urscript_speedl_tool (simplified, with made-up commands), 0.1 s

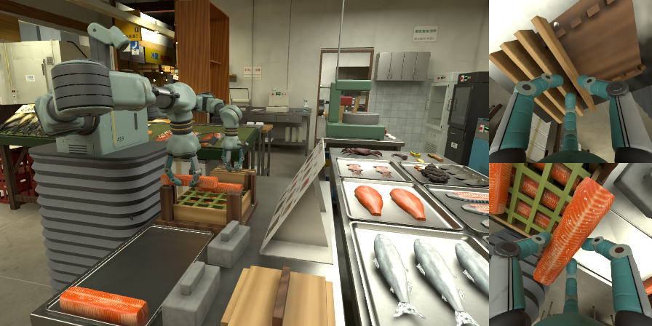R -166 261 842, 4 99 15, -24 16 -96, 45, tips 0 -40 147, 20 14 145, -21 15 145. L -56 344 1315, 0 100 0, -24 0 -97, 26, tips 0 21 147, 18 -11 147, -18 -11 147. Base. Camera 427, 0 24 97, 100 -1 0

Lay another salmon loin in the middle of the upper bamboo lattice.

right: speedl(in_tool([0.047, -0.230, 0.019, -0.05, -0.03, 0.00]), a=5)
right: rq_move(201)
right: set_thumb([0.000, 0.000, 0.000])
right: set_index([0.000, 0.000, 0.000])
right: set_middle([0.000, 0.000, 0.000])
left: speedl(in_tool([0.001, -0.005, 0.003, 0.00, 0.00, 0.00]), a=5)
left: rq_move(209)
left: set_thumb([0.000, 0.000, 0.000])
left: set_index([0.000, 0.000, 0.000])
left: set_middle([0.000, 0.000, 0.000])
set_base([0.000, 0.000, 0.00])
